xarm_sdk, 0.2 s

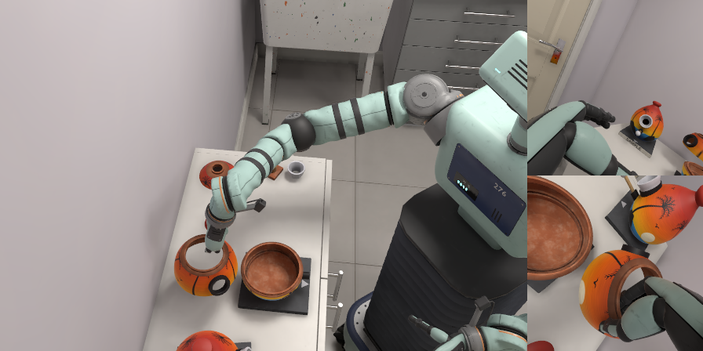R 606 -281 146, -13 -57 -81, 66 57 -50, 0, tips 14 32 105, 18 44 104, 5 44 103. L 375 132 147, 50 -83 -26, -87 -48 -11, 81, tips 13 10 103, 18 -89 104, 3 -89 105. Base. Camera 827 334 1188, -31 -54 -78, -87 50 0
right.set_servo_cartesian([606.3, -281.2, 146.3, -148.5, 17.4, 141.0])
right.set_gripper_position(0)
right.move_thumb(14.2, 32.5, 105.1)
right.move_index(17.9, 43.7, 103.7)
right.move_middle(4.9, 44.2, 103.2)
left.set_servo_cartesian([375.0, 132.1, 146.6, -156.5, -73.6, -83.5])
left.set_gripper_position(850)
left.move_thumb(12.7, 10.3, 103.3)
left.move_index(17.8, -89.0, 104.3)
left.move_middle(3.4, -89.5, 105.3)
base.move(0.0, 0.0, 0.0)

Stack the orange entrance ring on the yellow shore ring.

right.set_servo_cartesian([592.6, -277.0, 159.3, -148.2, 17.3, 149.7])
right.set_gripper_position(3)
right.move_thumb(17.5, 63.9, 89.5)
right.move_index(16.3, 26.0, 93.3)
right.move_middle(3.6, 27.3, 91.1)
left.set_servo_cartesian([374.8, 132.4, 146.7, -156.5, -73.6, -83.4])
